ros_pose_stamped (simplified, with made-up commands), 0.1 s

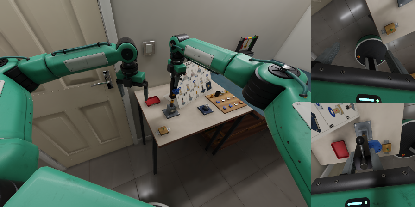R 718 78 252, 0 0 -100, -79 -62 0, 32. L 530 243 268, 0 0 -100, 0 -100 0, 110. Base. Camera 137 25 625, 70 20 -68, 27 -96 0
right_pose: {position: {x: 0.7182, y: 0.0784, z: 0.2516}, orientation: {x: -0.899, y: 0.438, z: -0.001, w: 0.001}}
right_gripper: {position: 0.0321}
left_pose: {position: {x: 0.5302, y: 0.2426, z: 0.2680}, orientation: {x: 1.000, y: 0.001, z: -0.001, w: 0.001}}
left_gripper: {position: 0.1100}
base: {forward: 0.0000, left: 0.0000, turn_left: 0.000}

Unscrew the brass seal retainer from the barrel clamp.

right_pose: {position: {x: 0.7184, y: 0.0775, z: 0.2560}, orientation: {x: -0.899, y: 0.438, z: -0.002, w: 0.001}}
right_gripper: {position: 0.0214}
left_pose: {position: {x: 0.5300, y: 0.2424, z: 0.2681}, orientation: {x: 1.000, y: 0.001, z: -0.001, w: 0.000}}
